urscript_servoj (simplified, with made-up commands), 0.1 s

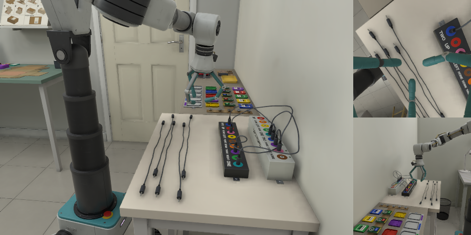R joints 69 21 -96 104 74 -75 135, 459 72 110, -11 14 -98, 62 -76 -17, 47, tips 0 -30 168, 26 15 167, -26 15 167. Torso joints 514. Base. Camera 611 -817 426, -24 90 -38, 97 25 0
servoj([1.2011, 0.3581, -1.6728, 1.8103, 1.2924, -1.3083, 2.3622])
rq_move(186)
set_thumb([0.000, -0.030, 0.168])
set_index([0.026, 0.015, 0.167])
set_middle([-0.026, 0.015, 0.167])
set_torso([0.514])
set_base([0.000, 0.000, 0.0000])

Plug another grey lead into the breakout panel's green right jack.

servoj([1.0815, 0.3650, -1.6691, 1.8663, 1.1760, -1.2201, 2.6239])
set_thumb([0.000, -0.031, 0.168])
set_index([0.026, 0.016, 0.168])
set_middle([-0.026, 0.015, 0.168])
